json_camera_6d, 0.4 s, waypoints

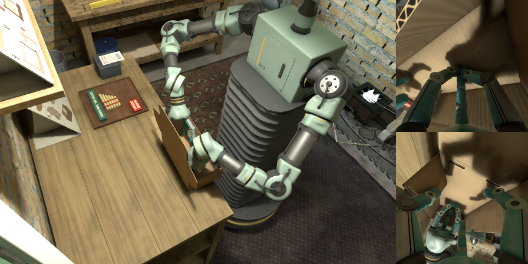R -69 22 1241, 10 93 34, 93 -21 30, 91, tips 0 -53 146, 47 27 146, -46 27 147. L -22 140 1206, -20 39 90, 43 86 -28, 0, tips 0 4 145, 6 -5 146, -5 -5 147. Base. Camera 1860, 7 -61 -79
{"right": {"position": [-0.069, 0.022, 1.241], "rotation": [-0.348, -0.288, 0.892, 0.932, -0.207, 0.297], "gripper": 0.091, "thumb": [0.000, -0.053, 0.146], "index": [0.047, 0.027, 0.146], "middle": [-0.046, 0.027, 0.147]}, "left": {"position": [-0.022, 0.140, 1.206], "rotation": [0.882, -0.330, 0.337, 0.429, 0.858, -0.282], "gripper": 0.000, "thumb": [0.000, 0.004, 0.145], "index": [0.006, -0.005, 0.146], "middle": [-0.005, -0.005, 0.147]}, "base": [0.000, 0.000, 0.000]}

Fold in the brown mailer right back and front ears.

{"right": {"position": [-0.102, -0.063, 1.292], "rotation": [-0.315, -0.311, 0.897, 0.940, -0.232, 0.250], "gripper": 0.092, "thumb": [0.000, -0.054, 0.147], "index": [0.047, 0.027, 0.146], "middle": [-0.047, 0.027, 0.147]}, "left": {"position": [-0.021, 0.144, 1.213], "rotation": [0.882, -0.334, 0.332, 0.433, 0.854, -0.290], "gripper": 0.033, "thumb": [0.000, -0.018, 0.131], "index": [-0.024, 0.014, 0.121], "middle": [0.024, 0.014, 0.120]}, "base": [0.000, 0.000, 0.000]}
